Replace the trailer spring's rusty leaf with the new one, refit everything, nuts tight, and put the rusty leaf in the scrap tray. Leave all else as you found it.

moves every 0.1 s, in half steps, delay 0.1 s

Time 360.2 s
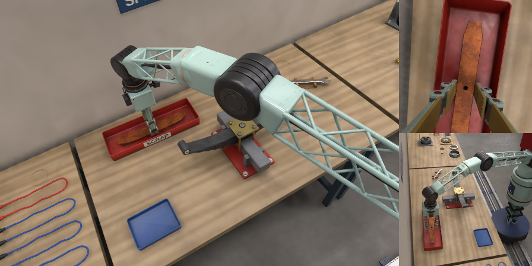C553 R427733439500600500543500410044e516617369

R500506500500500502511
R500500500
hold
hold
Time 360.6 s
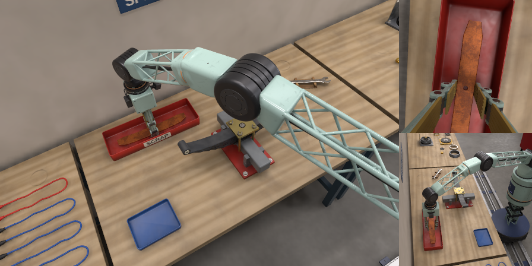C553 R427734439499600500543500410053e516617369

hold
hold
hold
hold
R500480500
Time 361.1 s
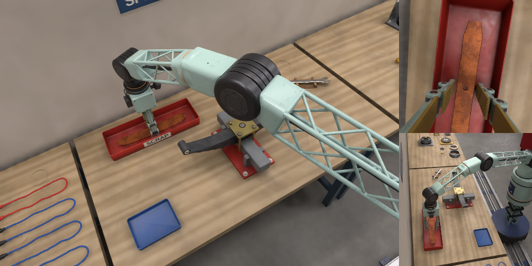C553 R427734439500600500543500410055e516617369

R502454498
R505430497
R511422491500500498540
R527426477500500498540
